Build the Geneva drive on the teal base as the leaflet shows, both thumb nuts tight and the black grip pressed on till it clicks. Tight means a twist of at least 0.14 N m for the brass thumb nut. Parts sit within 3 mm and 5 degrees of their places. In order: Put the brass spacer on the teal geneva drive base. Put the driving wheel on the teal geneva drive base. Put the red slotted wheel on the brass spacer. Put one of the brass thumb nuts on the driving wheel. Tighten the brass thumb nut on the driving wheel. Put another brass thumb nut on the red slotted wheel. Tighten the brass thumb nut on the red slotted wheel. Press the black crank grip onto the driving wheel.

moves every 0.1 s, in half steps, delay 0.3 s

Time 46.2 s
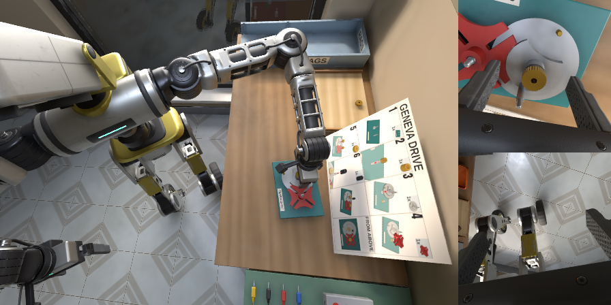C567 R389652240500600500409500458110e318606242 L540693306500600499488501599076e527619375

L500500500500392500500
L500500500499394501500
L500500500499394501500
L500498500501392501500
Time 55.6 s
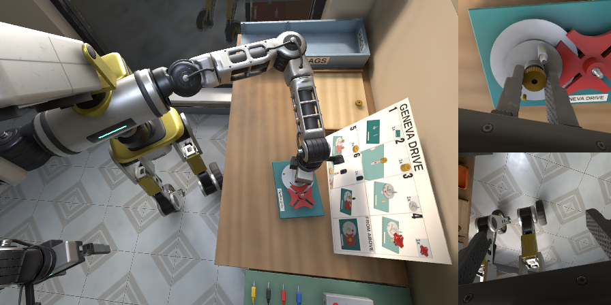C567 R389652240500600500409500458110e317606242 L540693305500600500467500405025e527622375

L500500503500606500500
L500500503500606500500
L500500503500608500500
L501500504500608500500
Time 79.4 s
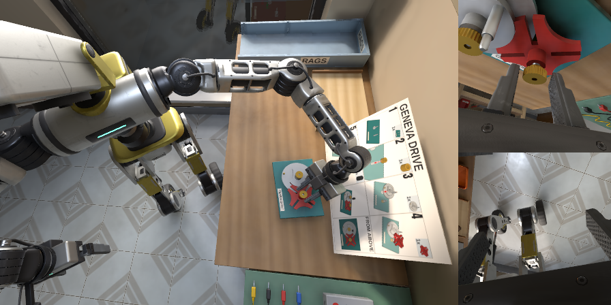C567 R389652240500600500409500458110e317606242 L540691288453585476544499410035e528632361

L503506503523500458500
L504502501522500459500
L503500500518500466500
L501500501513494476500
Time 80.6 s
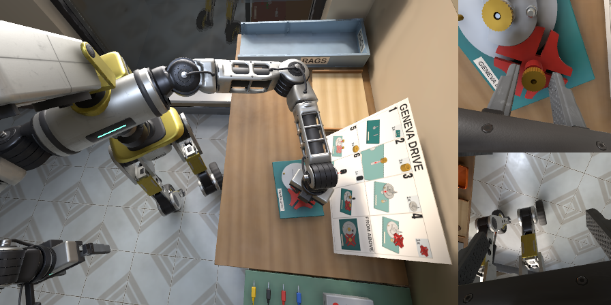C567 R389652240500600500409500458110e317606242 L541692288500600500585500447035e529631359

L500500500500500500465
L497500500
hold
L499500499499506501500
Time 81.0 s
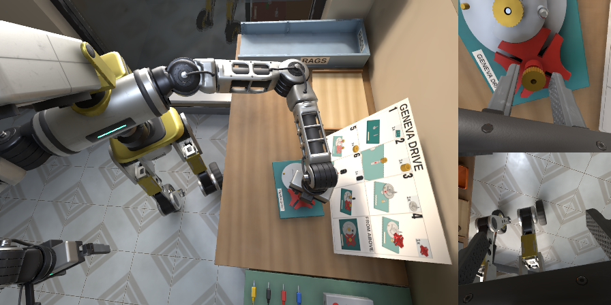C567 R389652240500600500409500458110e317606242 L541692288500600500589500454035e529631359

L499500499500534500500
L499500499500566500500
L499500499500592500500
L499500499499606501500
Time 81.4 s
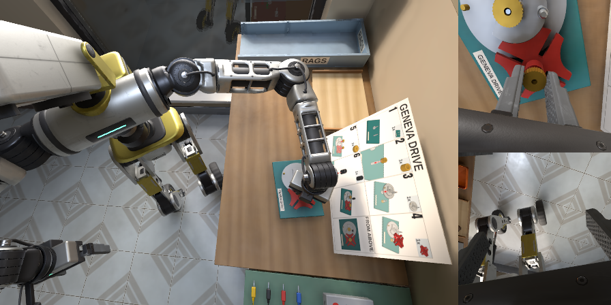C567 R389652240500600500409500458110e317606242 L541692288500600500587500450025e529631359

L499500499499612501500
L497500500499614501500
L497500500499614499500
L497500500497614500500
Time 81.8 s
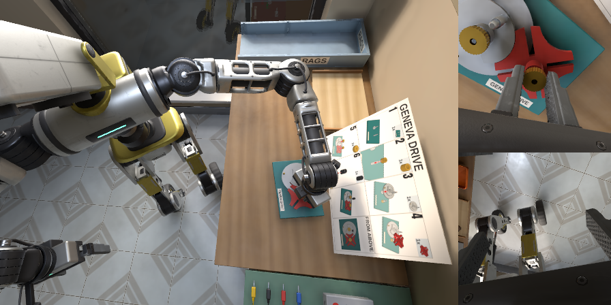C567 R389652240500600500409500458110e317606242 L541692288500600500535500406025e529631359

L497500500499614501500
L499500501499614501500
L499500501499614501500
L499500501500614500500e501492501
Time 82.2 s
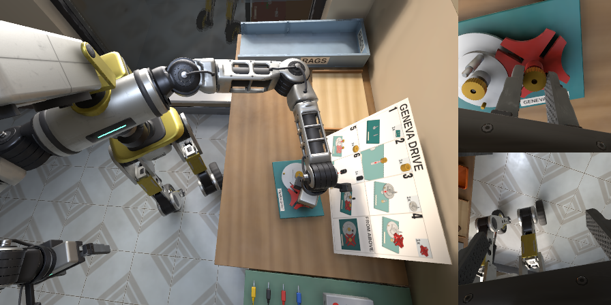C567 R389652240500600500409500458110e317606242 L541692288500600499453499412025e529631359

L499500501500614500500
L499500501499614501500
L500500503499614501500
L500500503500612500500
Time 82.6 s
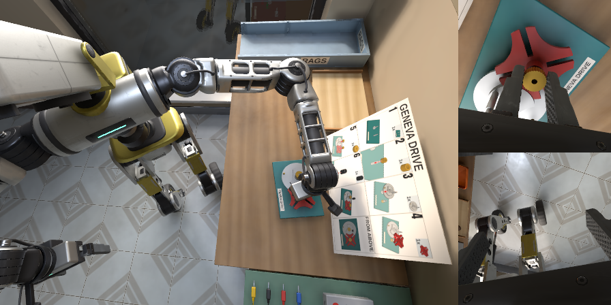C567 R389652240500600500409500458110e317606242 L541692288499600499403499477025e529630359

L500500503500612500500
L500500503500612500500
L501500501499614499500
L501500501499614499500
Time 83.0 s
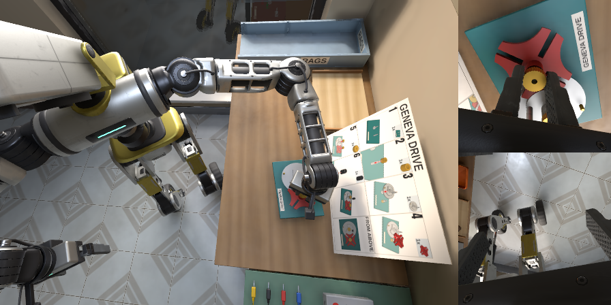C567 R389652240500600500409500458110e317606242 L540692288499600500418499557025e529629359

L501500501500612500500
L501500501500610500500
L501500501497600500500
L501500501499584499500
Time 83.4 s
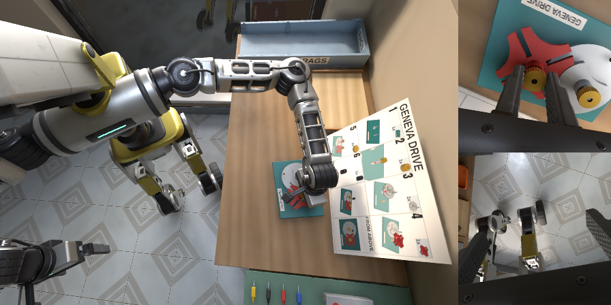C567 R389652240500600500409500458110e317606242 L540692288499600500488500599025e529629359

L501500501500550500500
L501500501500518500500
hold
hold
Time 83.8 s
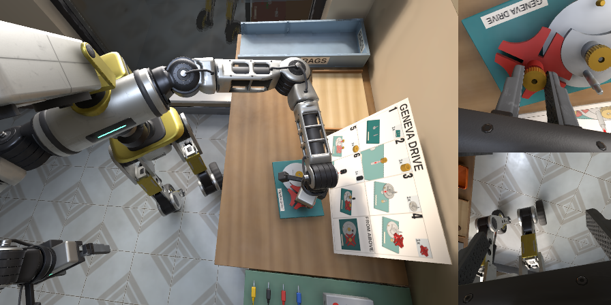C567 R389652240500600500409500458110e317606242 L540692288499600500553500585025e529629359

L500500500500498500510
hold
L500500500500500500500
hold
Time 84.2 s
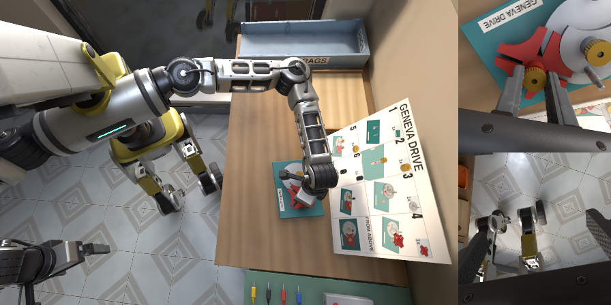C567 R389652240500600500409500458110e317606242 L540692288499600500555500583026e529629359

L500500500500482500500
L500500500500452500500
L500500500500424500500e501494499
L500500500500404500500
L500500497500394500500
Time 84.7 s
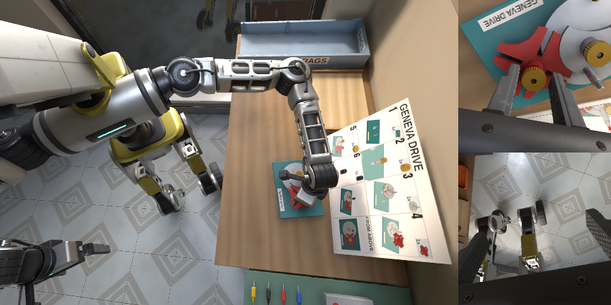C567 R389652240500600500409500458110e317606242 L541692288499600500551500586035e529629359

L499500499501392501500
L500500500501392501500
L500500500500392500500
L500500500500392500500
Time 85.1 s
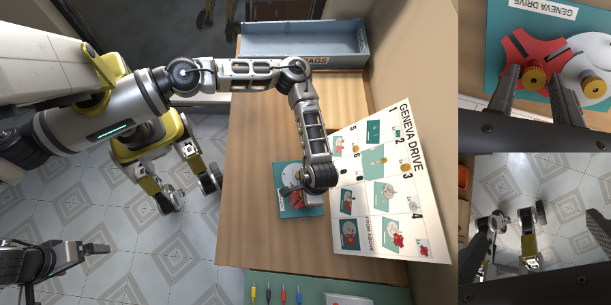C567 R389652240500600500409500458110e317606242 L541692288499600500487500599035e529629359

L500500500501392501500
L500500500501392501500
L500500500500392500500
L500500500500392500500
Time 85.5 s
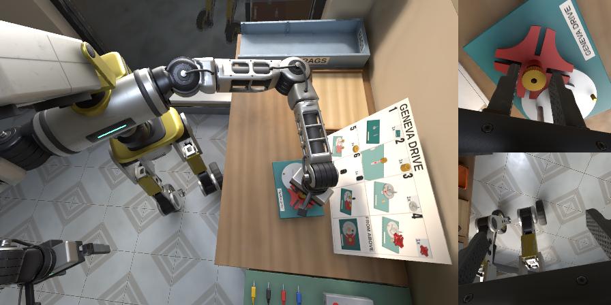C567 R389652240500600500409500458110e317606242 L540692288498600499420499559035e529629359

L500500500501390501500
L500500500501390501500
L500500500503392500500e501496496
L500500500503392500500
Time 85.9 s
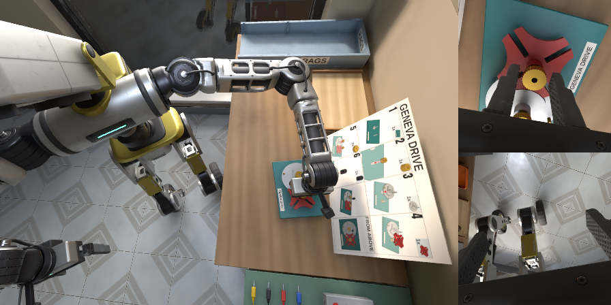C567 R389652240500600500409500458110e317606242 L541692288499600499401499483035e529630360

L501500499500392500500
L500502500500392500500
L500500500501392501500
L500500500501392501500
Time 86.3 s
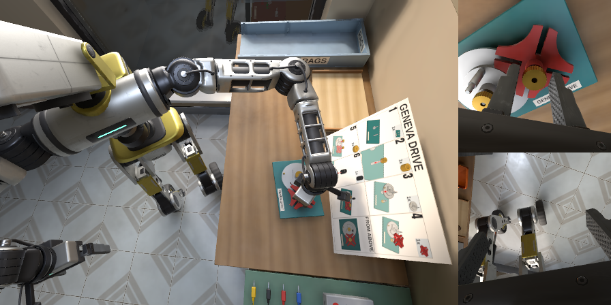C567 R389652240500600500409500458110e317606242 L541692288499600499445499417035e529630359

L500500500501392501500
L499500501501392501500
L500500500501392501500
L500500500501398501500
